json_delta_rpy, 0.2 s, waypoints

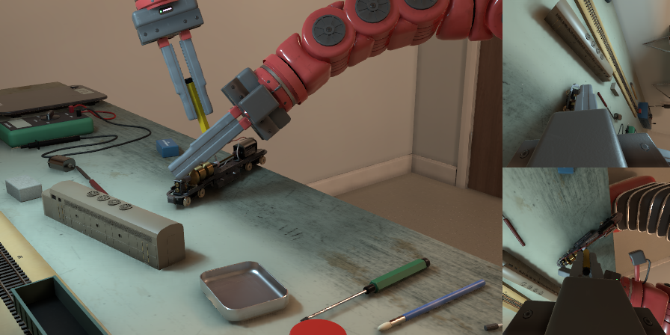R 588 -249 950, -16 28 -95, -91 34 25, 10. L 653 -186 899, 79 -22 -57, 44 -45 78, 0. Camera 991 447 1140, -54 -78 -32, -82 58 -3

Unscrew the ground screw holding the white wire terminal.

{"right": {"position": {"x": 0.3, "y": 0.1, "z": 0.1}, "grip": 0.01}, "left": {"position": {"x": 0.1, "y": 0.0, "z": -1.4}, "rotation": {"roll": 0.1, "pitch": 0.2, "yaw": 0.0}}}
